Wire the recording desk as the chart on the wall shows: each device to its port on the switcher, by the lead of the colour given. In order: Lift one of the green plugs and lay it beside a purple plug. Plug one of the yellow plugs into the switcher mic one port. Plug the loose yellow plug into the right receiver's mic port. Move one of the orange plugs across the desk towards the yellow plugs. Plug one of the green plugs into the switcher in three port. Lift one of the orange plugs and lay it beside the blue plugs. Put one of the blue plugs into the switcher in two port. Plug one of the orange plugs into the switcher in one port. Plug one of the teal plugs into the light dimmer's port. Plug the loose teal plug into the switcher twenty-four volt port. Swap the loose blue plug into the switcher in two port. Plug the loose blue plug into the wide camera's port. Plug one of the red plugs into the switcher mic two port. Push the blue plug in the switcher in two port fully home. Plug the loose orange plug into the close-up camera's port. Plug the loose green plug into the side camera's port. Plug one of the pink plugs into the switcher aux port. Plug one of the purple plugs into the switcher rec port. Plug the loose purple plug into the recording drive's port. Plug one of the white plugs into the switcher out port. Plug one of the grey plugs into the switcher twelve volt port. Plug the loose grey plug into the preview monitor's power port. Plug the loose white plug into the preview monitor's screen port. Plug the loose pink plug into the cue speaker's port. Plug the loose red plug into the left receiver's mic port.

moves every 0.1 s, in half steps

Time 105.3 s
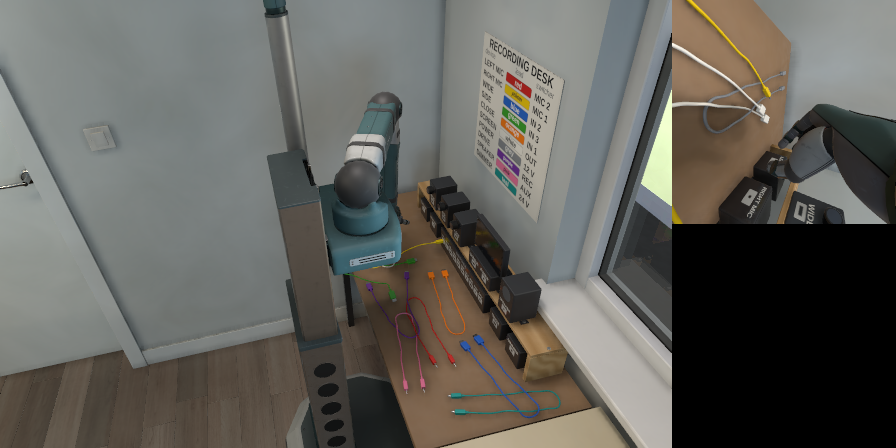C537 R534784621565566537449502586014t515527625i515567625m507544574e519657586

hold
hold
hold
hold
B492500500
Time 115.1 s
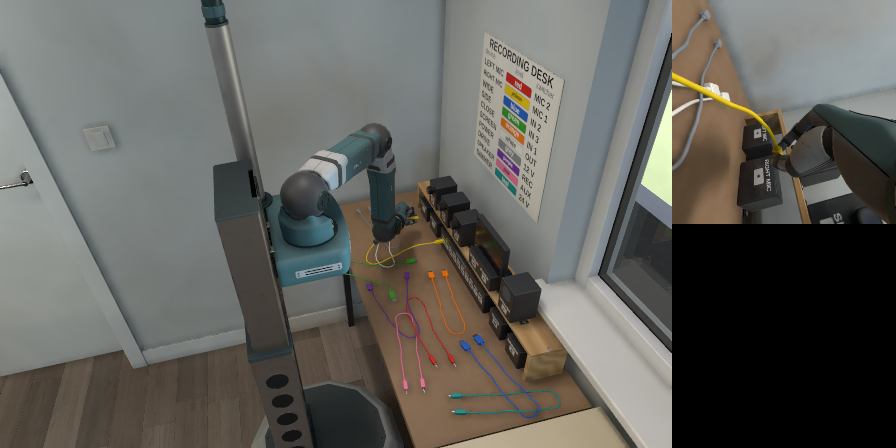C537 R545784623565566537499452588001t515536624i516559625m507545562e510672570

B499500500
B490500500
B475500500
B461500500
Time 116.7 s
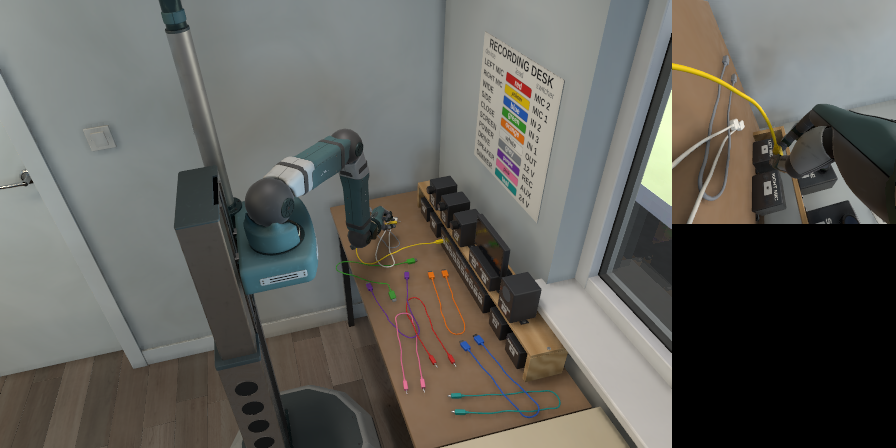C537 R525784619565566537499452587001t515536624i516559625m507545562e489673565

R564510515496508501500
R576520518496510501500t500507498i501492497
R576534518496510501500
R570544517496508501500t501509498i502490497
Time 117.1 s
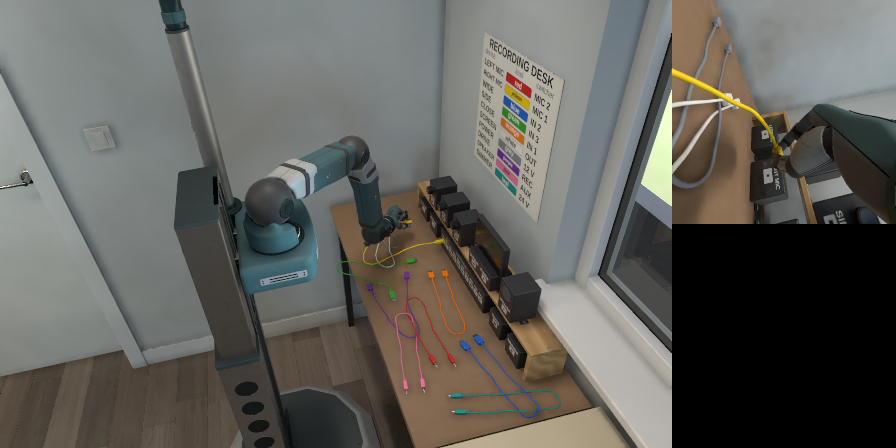C537 R540788622567567531505454589001t515536624i516559625m507545562e494678561

R561544512498506501500t501511497i502488496
R549536510500506500500t501513496i502487495
R537522507500504500500t501514495i502485494
R528510505t501516494i503483493
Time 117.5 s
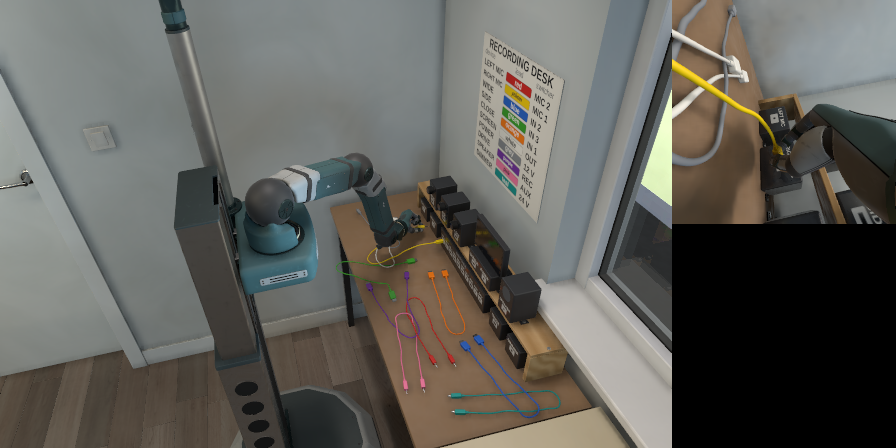C537 R551796625568568527509455589000t516536624i516558625m507545562e495689557

R516502504500502500500
Rt501510496i502489496
Rt500505498i501493498
hold
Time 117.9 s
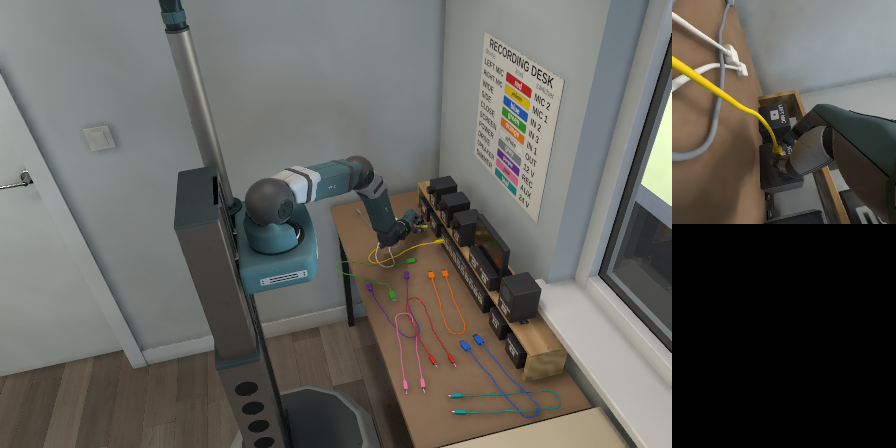C537 R553796625568568527510455589001t515536624i516558625m507545562e496690557

Rt500507498
Ri501493498
hold
hold
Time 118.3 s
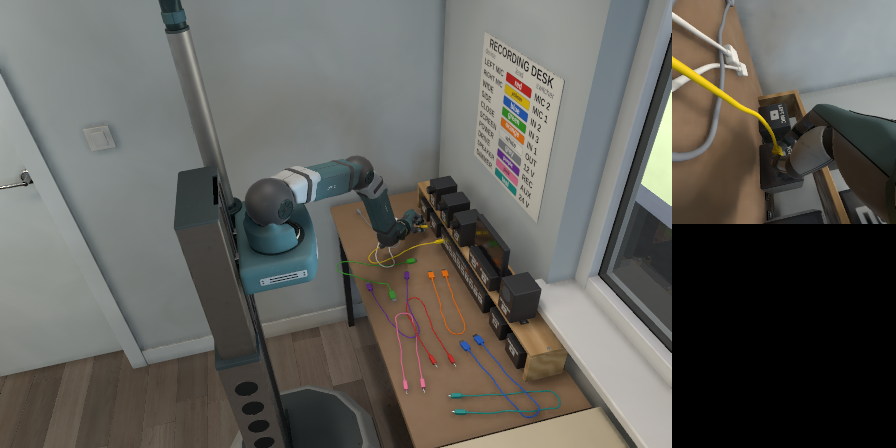C537 R553796625568568527510455589001t515536624i516559625m507545562e496690557

R501500502488496497500
R503498505477494494500
R503498505473492494500
R503498505475492494500
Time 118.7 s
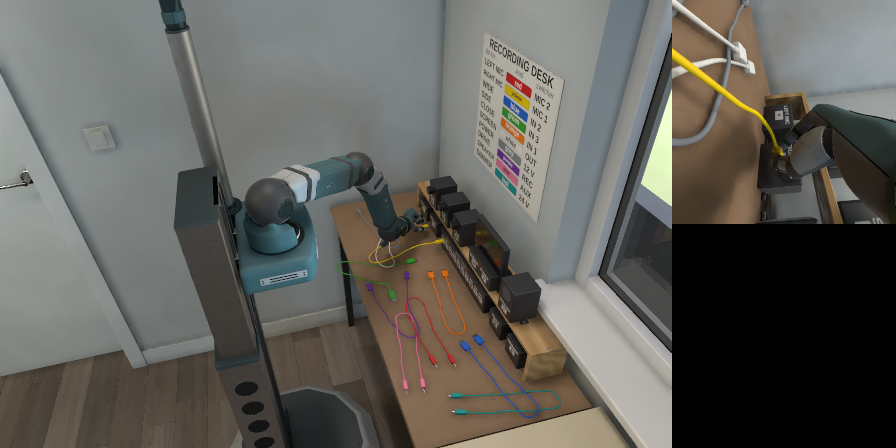C537 R554796625570569521505467594001t515536624i516559625m507545562e496687557

R503498503484494496500
hold
R500500500498500501500
hold
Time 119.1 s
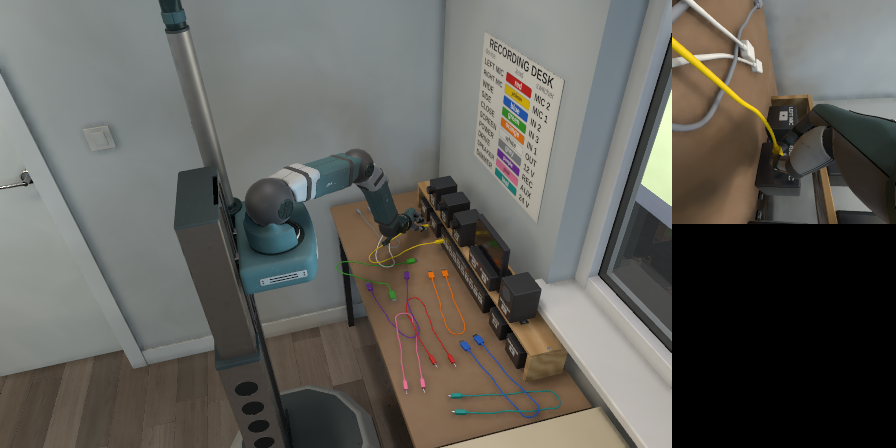C537 R554796626570569518502474596001t515536624i516559625m507545562e496685558

R498500500500500500500
hold
hold
hold
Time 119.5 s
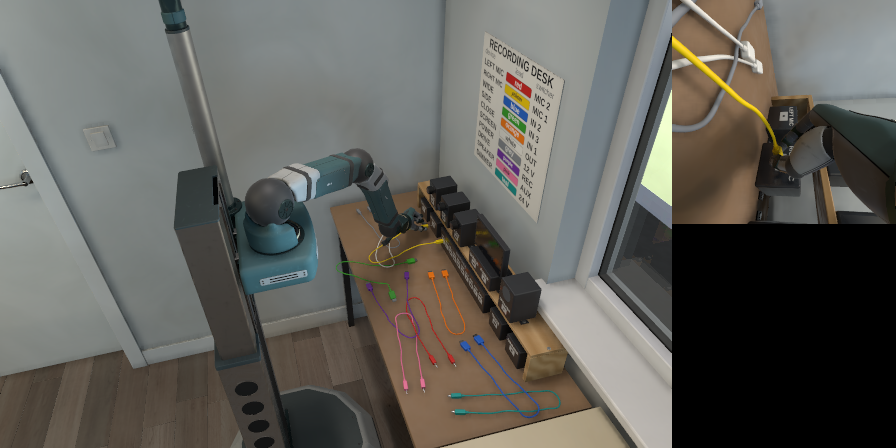C537 R554796626570569518502474596001t515536624i516559625m507545562e496685558

R502500500490498500500
R501498502482494500500
R501496502478492499500t501507498i501492497
R500498502480492499500t501506498i501493497
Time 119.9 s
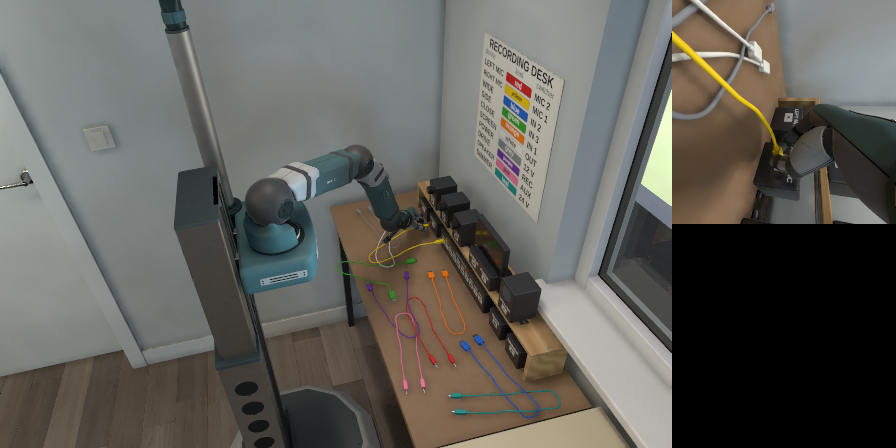C537 R554796626570570512497486599001t515536624i516558625m507545562e496682559

R500500502485494501500
Ri501493498
hold
hold
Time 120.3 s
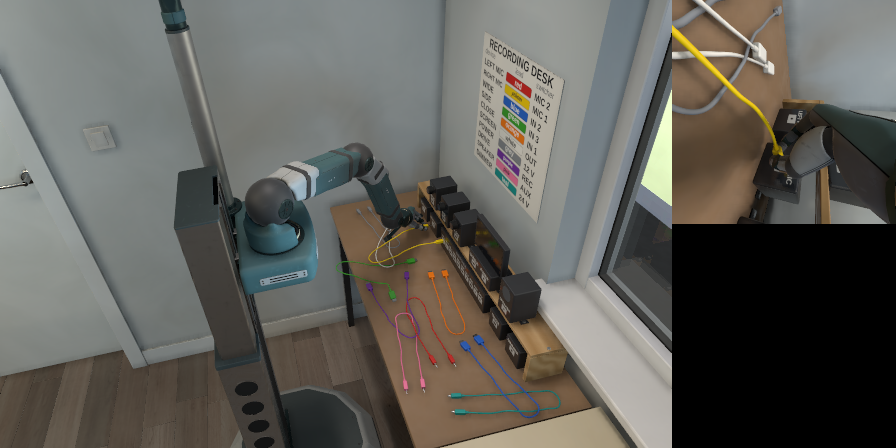C537 R554796626570571510496491599001t516536624i516558625m507545562e496681559

hold
hold
hold
R502498500490496500500
R506498501480492499500
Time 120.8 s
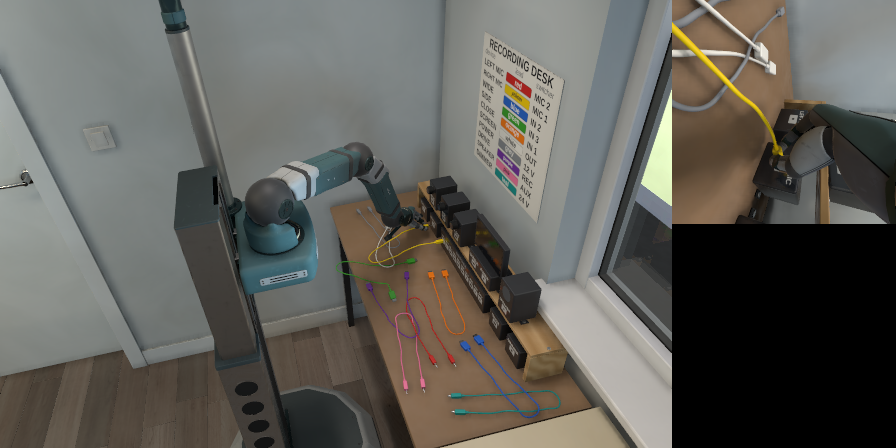C537 R555795626570571508494495600001t516536624i516558625m507545562e496680559

R508498502482492500500t500507498i501492497
R508500502t500506499i501493498
R510500502496500501500
R510500500t500507498
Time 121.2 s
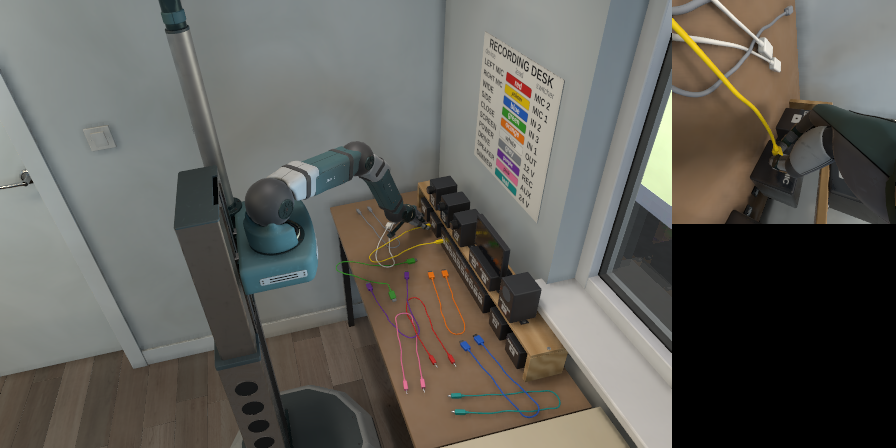C537 R557796626569572504491502600002t516535624i516558625m507545562e496680559

hold
Rt500508497i501492497
Rt501509497i502490496
R502500500t501511497i502489496
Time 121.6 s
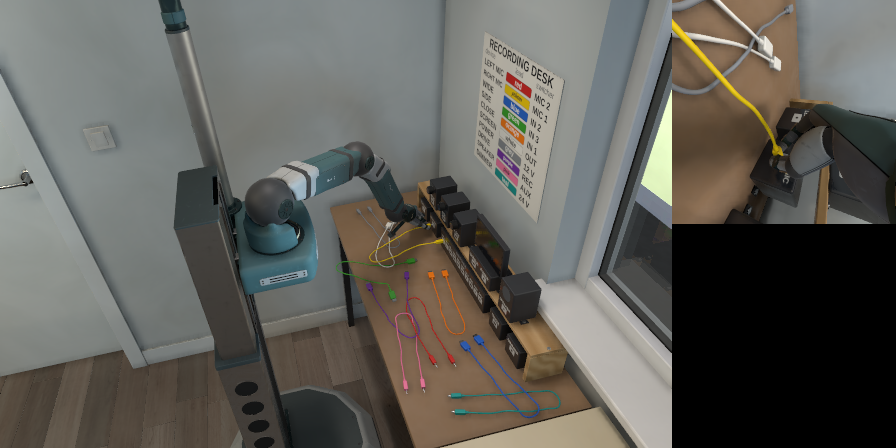C537 R557795627569572504491503600001t516535624i516558625m507545562e496680559

Rt501513496i502487495
Rt501515495i502486495
Rt501517494i503484494
hold
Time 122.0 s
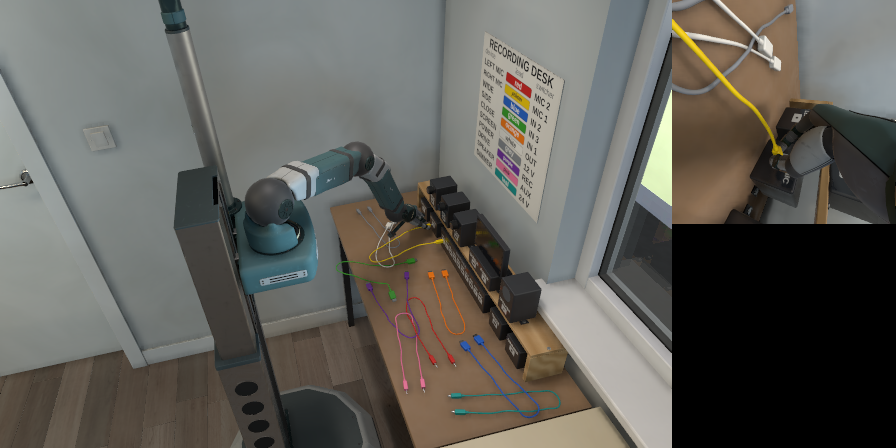C537 R557796627569572504491503600000t516536624i517558625m507545562e496680559

hold
R506500501t502520492i503481491
R507500504499498498500t502524490i503477489
R512500503492492490500t502525489i501475488
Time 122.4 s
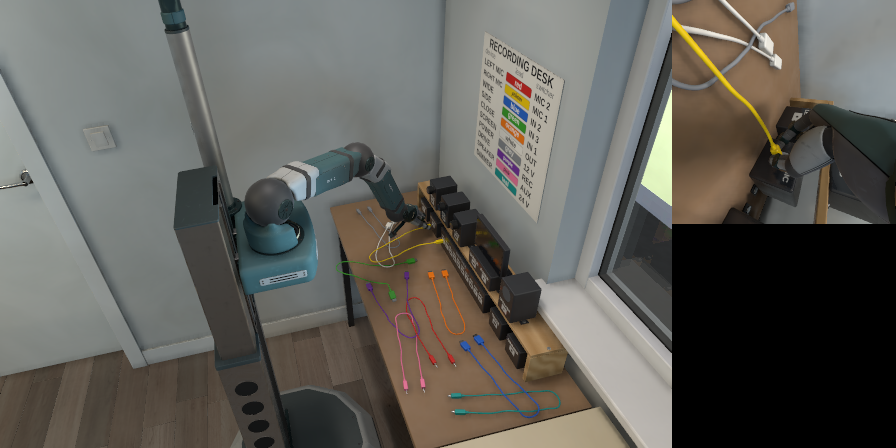C537 R558796627570571504490504599000t517537624i520557625m507545562e497680558

R512500503488484483500t502525489
R516500504484482480500
R518498504483480477500
R521498505483480477500
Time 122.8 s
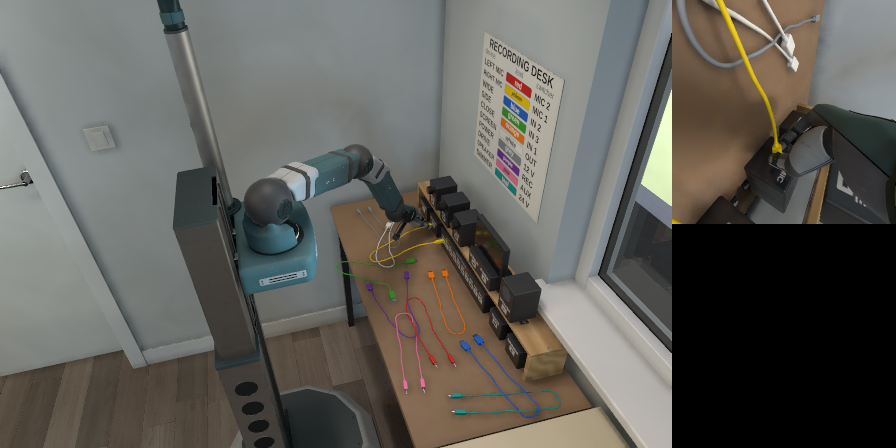C537 R559795627579561507478518596000t519538623i518558625m507545562e496682558

R526498504485482478500
R524498502491490486500
R522498503499498496500
R510498500508508508500
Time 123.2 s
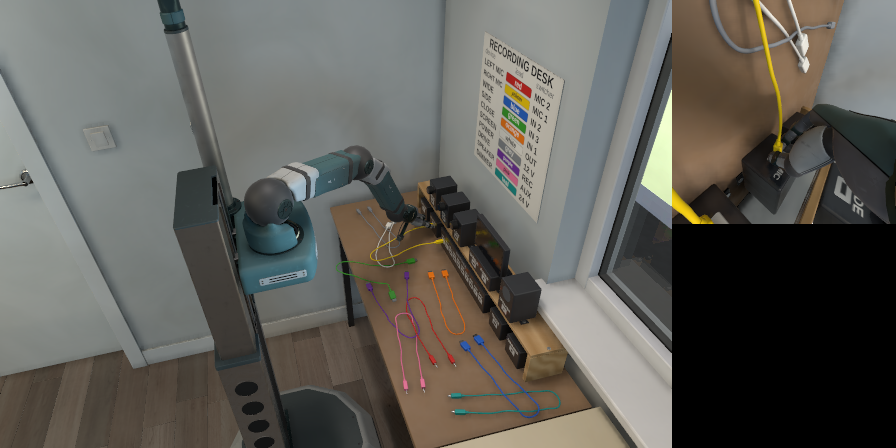C537 R560795627582556508474524593000t520539623i518559625m507545562e496683558

R506498501517518516500
R502498500520522521500
R498498500520522521500
R500500500518520521500
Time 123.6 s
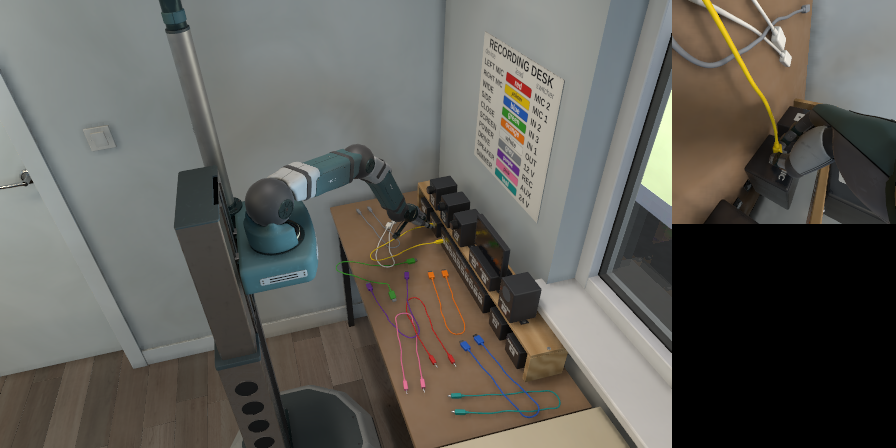C537 R560795627574567505486508599000t517538623i518559625m507545562e497682558

R502498500514518518500t503524489
R500498502508510510500t503518493i502481492
Rt503511497i500488496
Rt503512496i499488495
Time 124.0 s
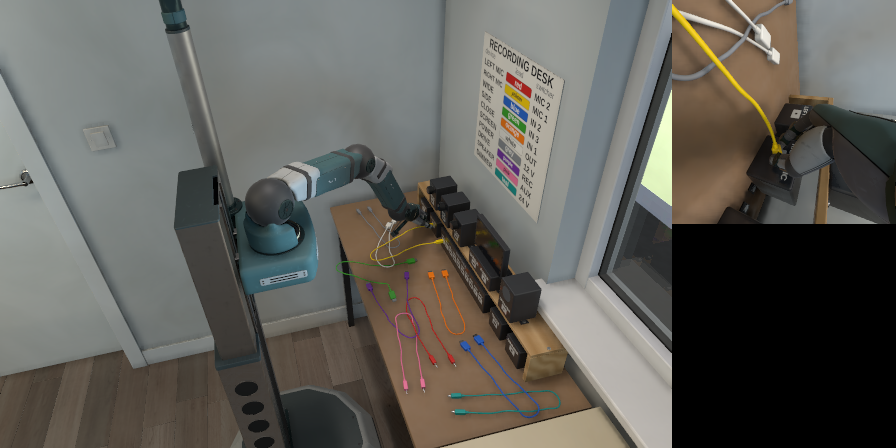C537 R560795627570572504492503600000t517537624i518559625m507545562e497681558

R498502500500500500500t503515495i499485494
Rt503516494
Rt503513495i501488496
R500500498t504516494i502486495
Rt504519493i502483493
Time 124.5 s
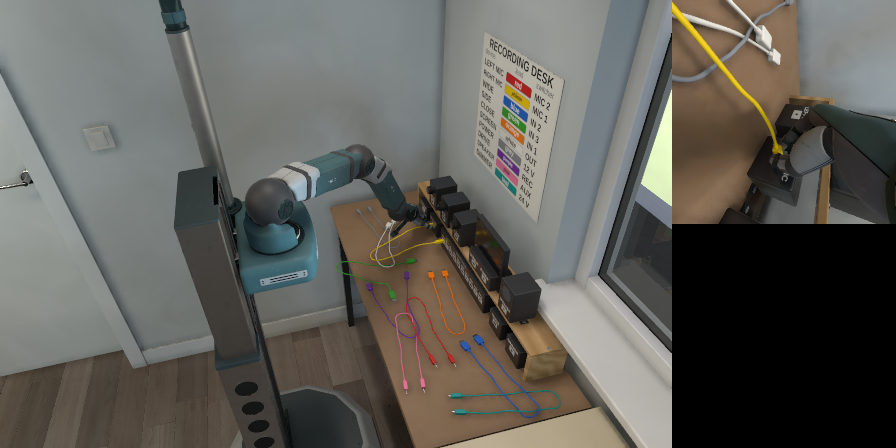C537 R559796627570572504492503600000t516537624i516559625m507545562e497682558

Rt503515494i502486494
Rt501505499i500495499
Rt500498500i500501500
Rt500496500i500503500
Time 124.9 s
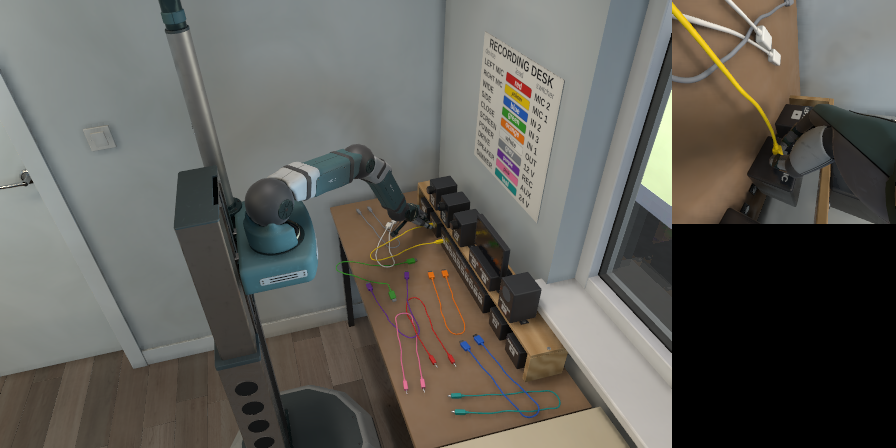C537 R559796627570572504492503600003t516535624i516560625m507545562e497682558

hold
hold
R500498500t500499500m500500502
R494488501t500498500m500497504
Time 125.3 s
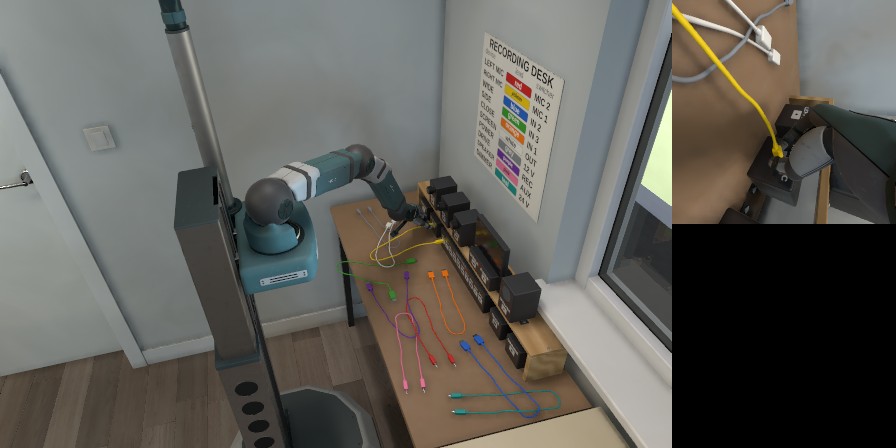C537 R559795627570572504492503600006t516533624i516562625m507545563e497682558

R485476503500498500500i500501500m499500505
R477466511500496500500m500498505
R474466516500494500500m500500507
R483478512m500501504
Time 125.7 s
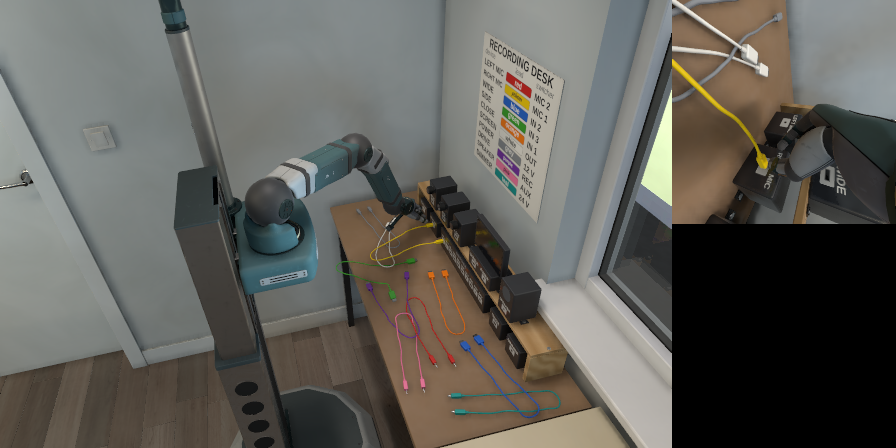C537 R555789629570572506489503599007t516531624i516563625m507543569e496674560

R493492504m499501504
hold
Rm500500502
hold
Rm500500501
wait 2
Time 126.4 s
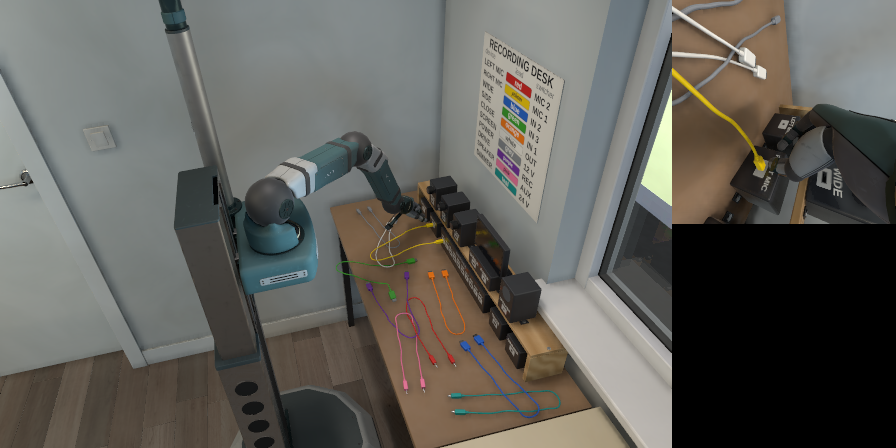C537 R554788630569572506488503599007t516531624i516563625m506544574e495673561

R487494485503504507500t499493501i499506500
R474488469507510512500
R464484454510516517500
R461484448509518521500
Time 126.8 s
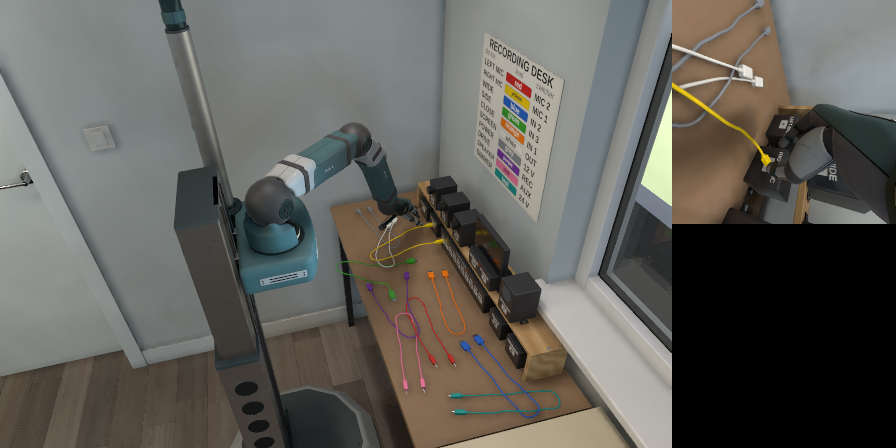C537 R548786623563578505497497600016t515525625i515568625m506544574e496666561

R469486448509520521500
R479490450511522521500
R488492454509522521500
R496494456510522519500
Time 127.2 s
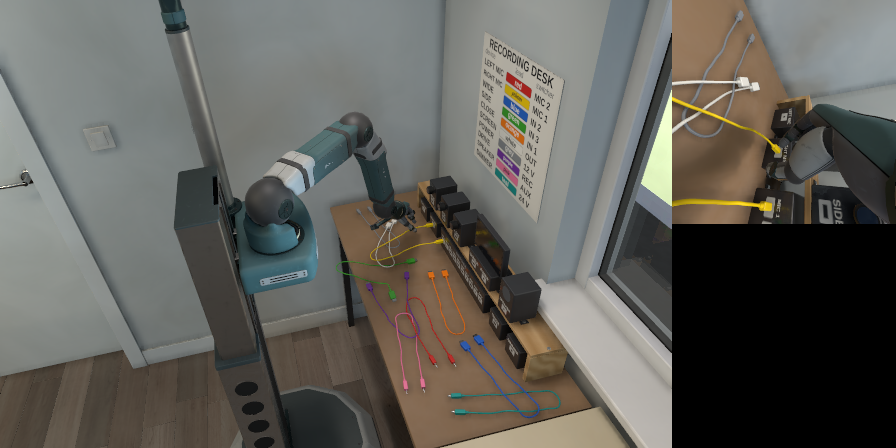C537 R543784613551586502513490599017t515525625i515569625m506544574e497658559

R500496457510522519500
R503496460510524519500
R505496460510524519500
R507498461510524517500
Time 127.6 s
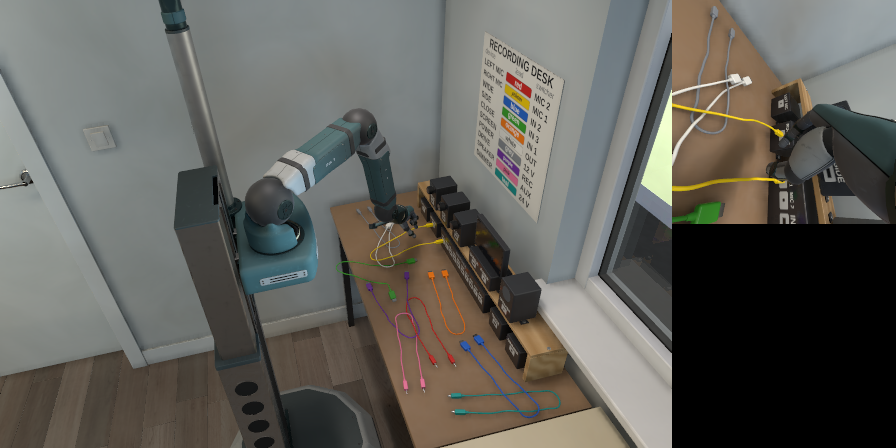C537 R543784604539592501532485594017t515525625i515569625m506544574e499654556

R509498461508524516500
R510498459508524516500
R510498459510526517500
R512500458512528517500
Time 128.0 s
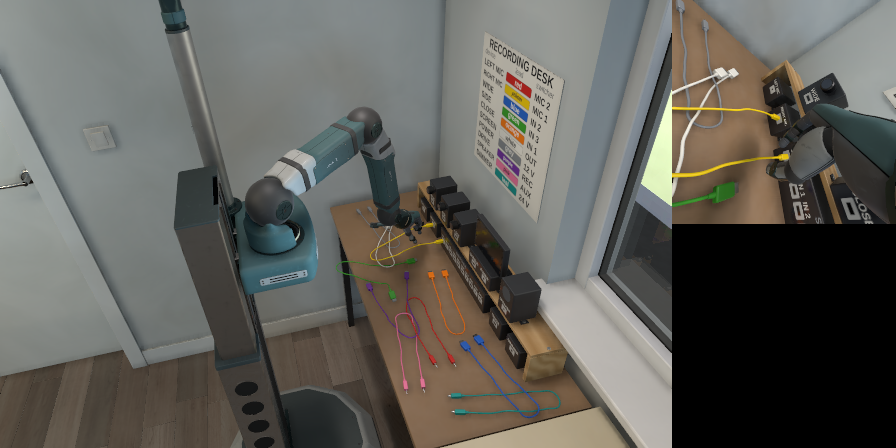C537 R544784596527596503550483585017t515525625i515569625m506544574e503652553

R514500456512528517500
R513500454512530517500
R512498458512528517500
R512500460511526515500
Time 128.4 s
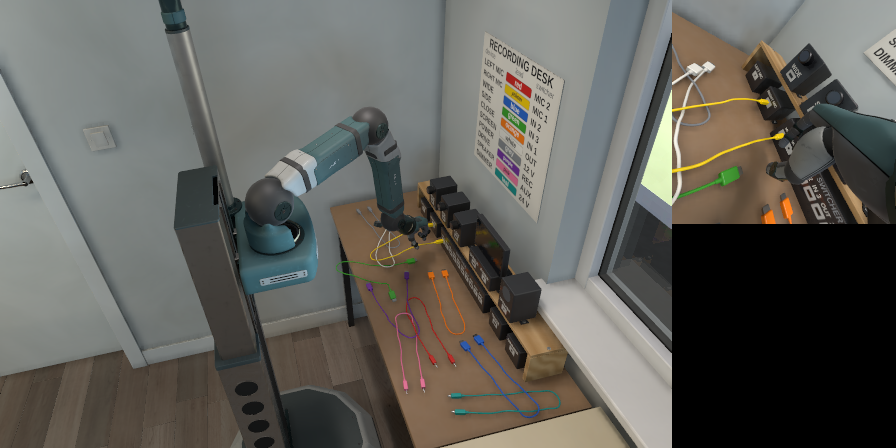C537 R546784588516598507569484571017t515525625i515569625m506544574e506650549

R511500462511524515500
R511502462511526515500
R511502462511526513500
R511502462511526513500
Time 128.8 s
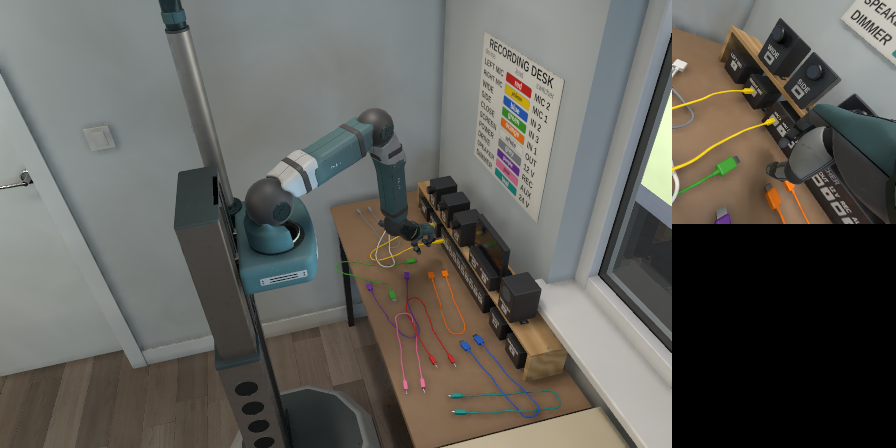C537 R548784580508599513582486555017t515525625i515569625m506544574e510650545

R511502462511524513500
R511502462511524513500
R511502462511526513500
R513504462511526513500
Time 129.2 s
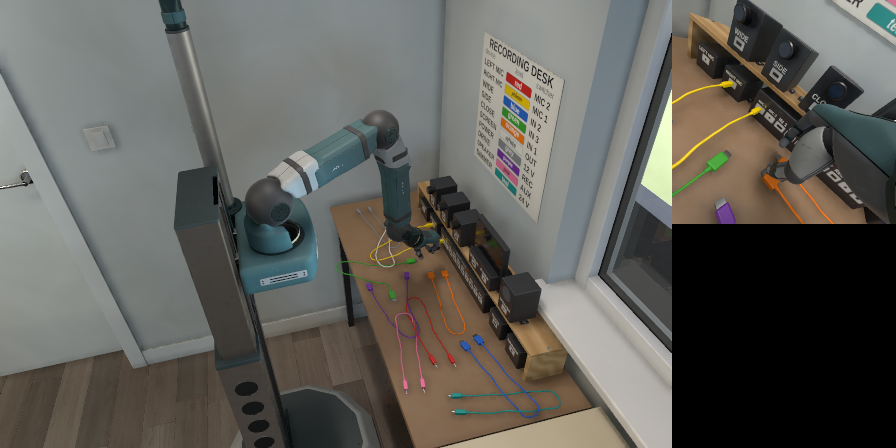C537 R550784573502598519591490540017t515525625i515569625m506544574e513649540

R513506462512526511500
R513508462512526511500
R513512462512526511500
R513516464512526511500
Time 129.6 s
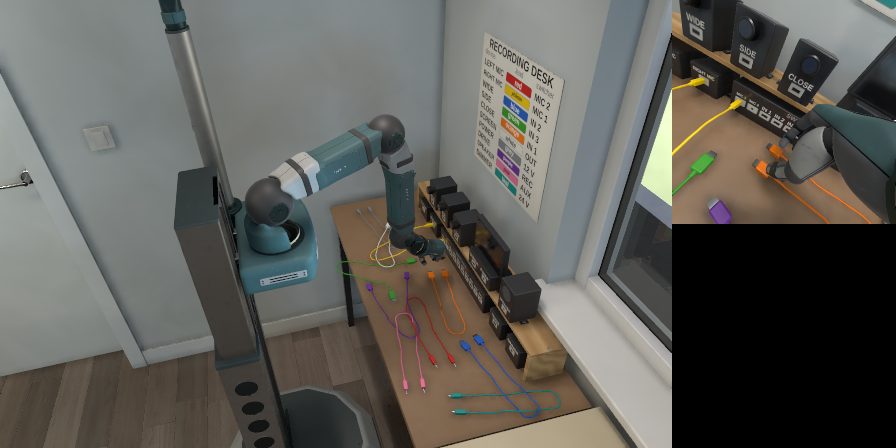C537 R552787565498596529598496519017t515525625i515569625m506544574e516651536

R510526467510522509500
R509534471508518508500
R507536481505512505500
R504530493
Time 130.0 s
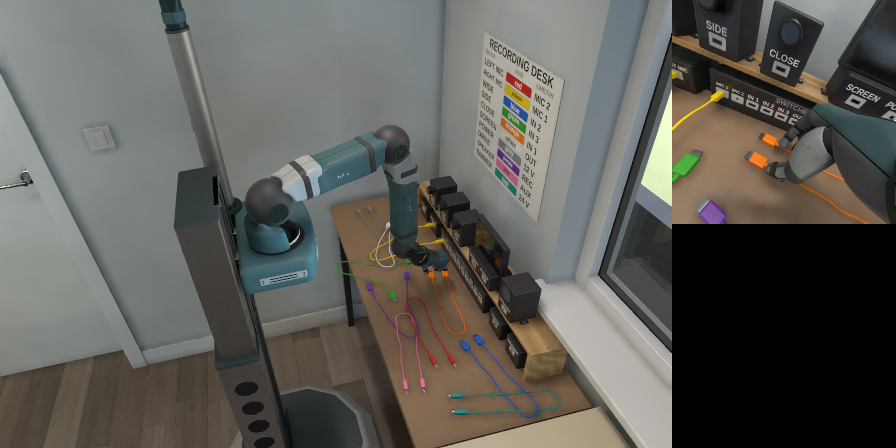C537 R554793561497594534600500507017t515525625i515569625m506544574e519656533

R500518498
hold
hold
R500500498
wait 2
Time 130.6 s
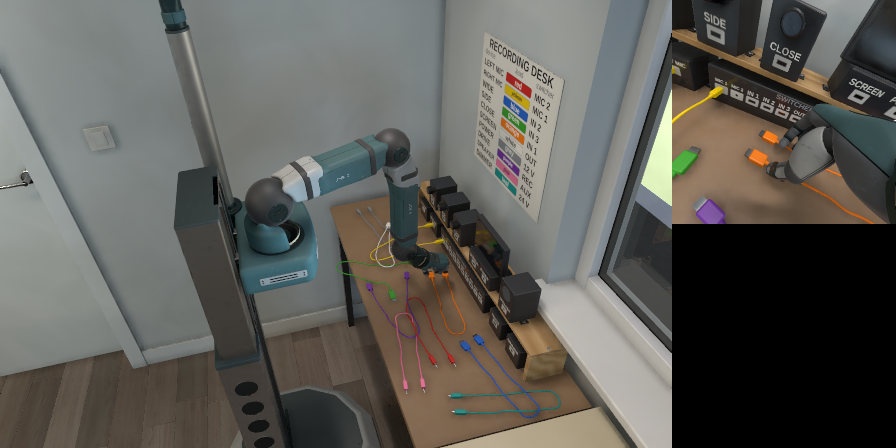C537 R554795561497594534600500507017t515525625i515569625m506544574e519659533

hold
R499514514500496500500t501504499i501498500
R497528528500494500500t501508498i501494499m500500498
R497532528500494500500t501503500i500499500m500499500
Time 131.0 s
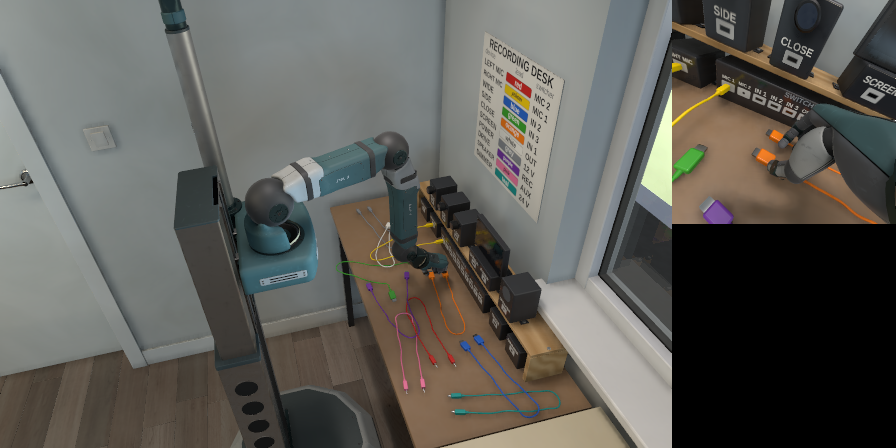C537 R553799564496594534600500510010t515530623i516565625m506544573e518662535

R497530520500496500500t500498500m500500501
R498524510
R499520504
hold
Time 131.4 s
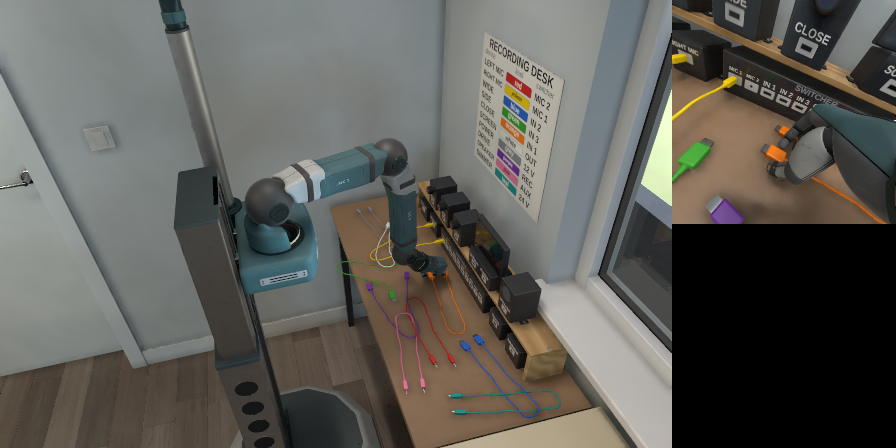C537 R553803567496594534599500511014t515526624i516567625m506544574e517667536

R500504500
Rt500503500i500496500
hold
Ri500496500
Rt500503501i500495500
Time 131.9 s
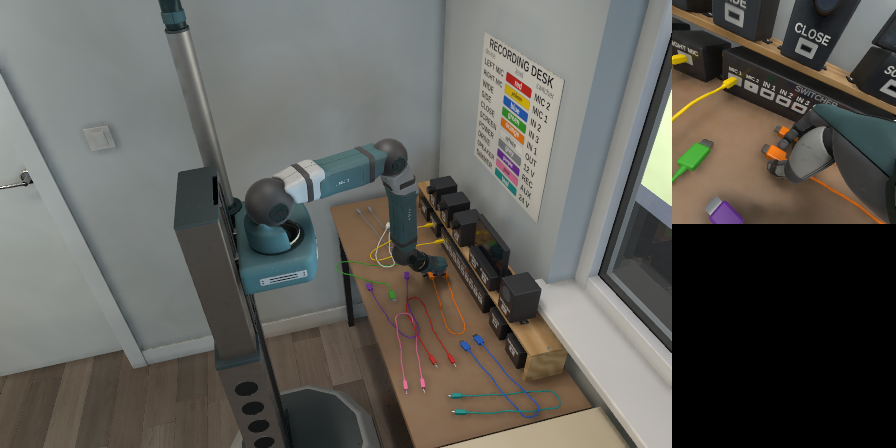C537 R554803567496594534599500511011t516529624i516565626m506544575e517668536

Ri500495500
Rt499503500i500494500
Rt499500500i500498500
Rt500507498i501492497m500500499
Rt501514496i502486495m500500497
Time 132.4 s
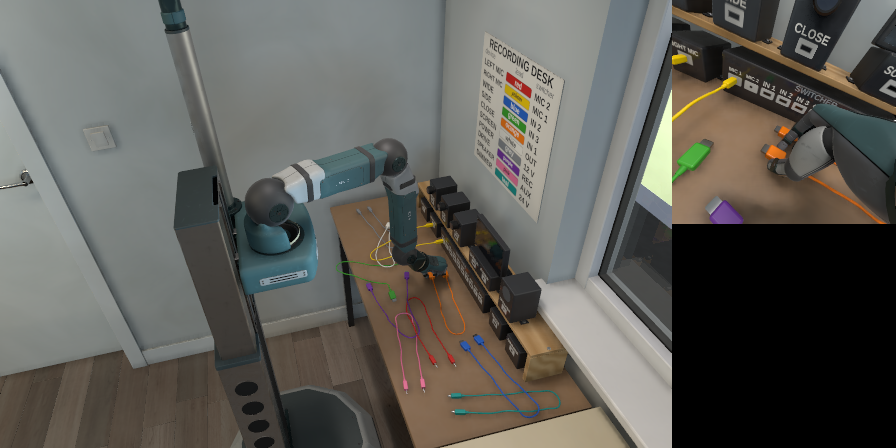C537 R553803566496594534599500511007t516530624i516561625m506544574e518667536

Rt501519494i503482493
Rm500500497
Rm500500497
Rm500500497
Rm500500497
hold
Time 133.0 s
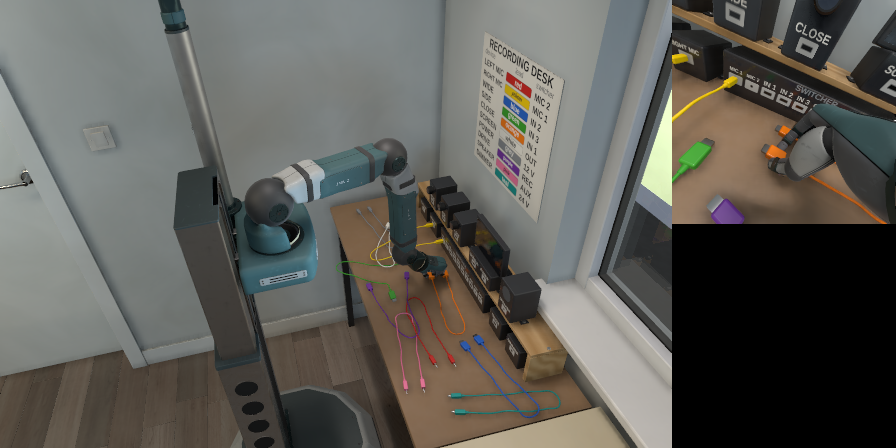C537 R553803567496594534599500511006t516531624i516561625m506544568e517667536

Rm500500497
hold
R498492500m500500497
R496468499
R496438499t501515495i502486495m500500497
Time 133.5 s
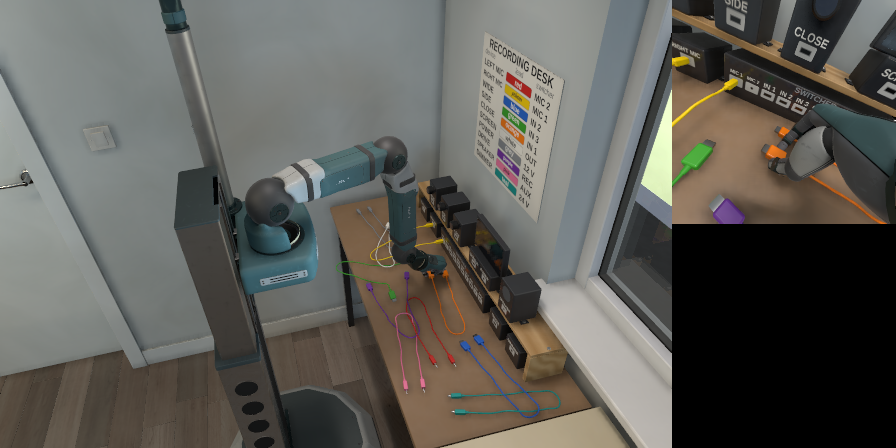C537 R553800567496594534599500511006t515531624i516561625m506544565e517665536

R498418500t501510497i502491497
R500410502t501509498i501492498m500501498
R501408504500498500500t501511497i502490497
R501406504t501512496i502488496
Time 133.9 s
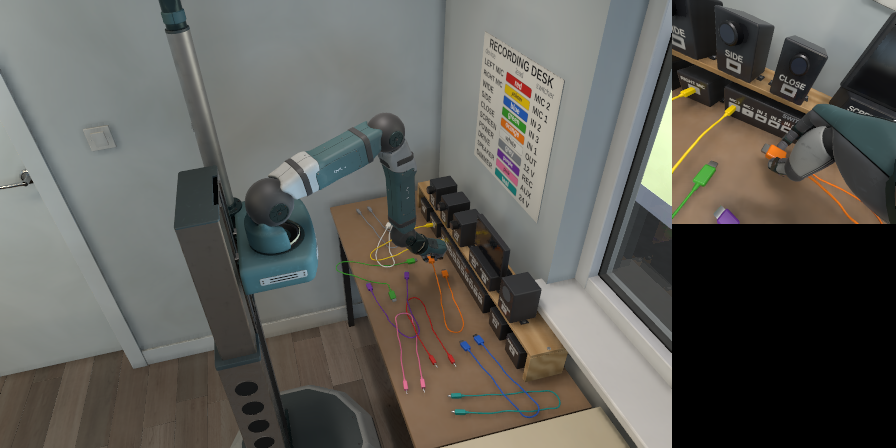C537 R553782567496594534599500511007t515531624i516562625m506545563e515647535

R501406504498498501500t501514496i502485495
R501404504495496503500t501516495i502484494
R503402505493494503500t502517494i503482493
R503400505489488504500i503482494
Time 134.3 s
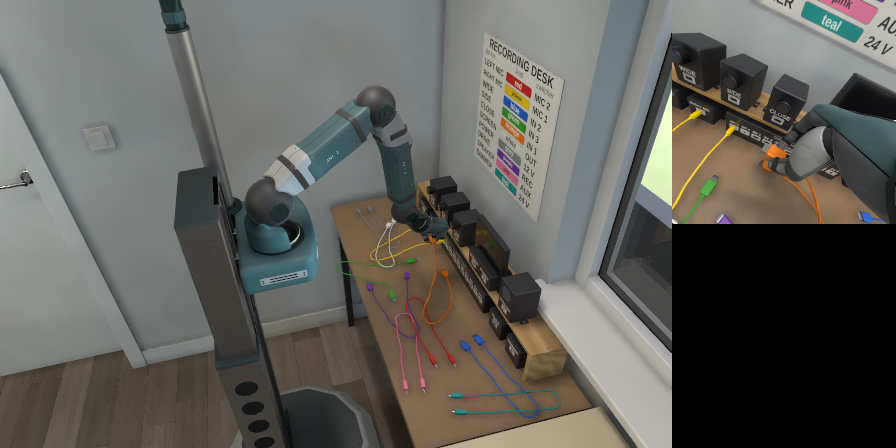C537 R553762567495595531599501514007t515532624i515561625m506545563e509627532

R503398505482484506500
R503398507477480509500
R504402507475476510500
R504410507475474510500
